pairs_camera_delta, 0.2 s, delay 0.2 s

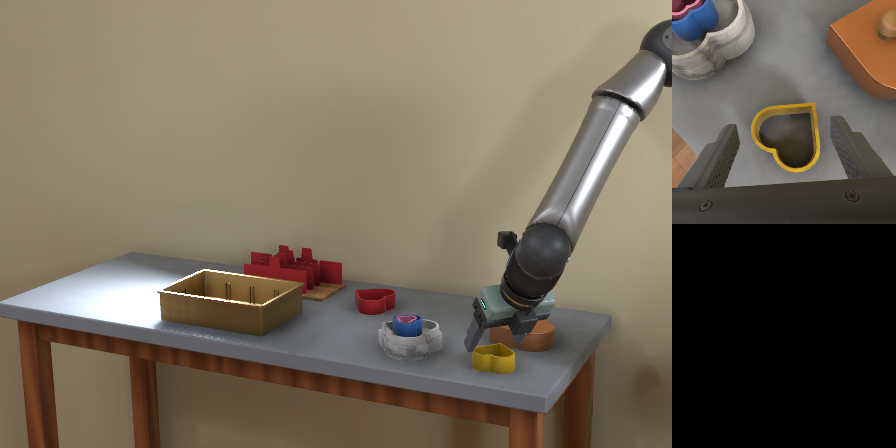R 251 182 1656, -20 64 74, 94 -10 34, 75. Camera 615, -1 -97 -23

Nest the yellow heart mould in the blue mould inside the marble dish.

position x=-4 y=+17 z=+14 rotation rx=+0.1 ry=+0.0 rz=+0.0
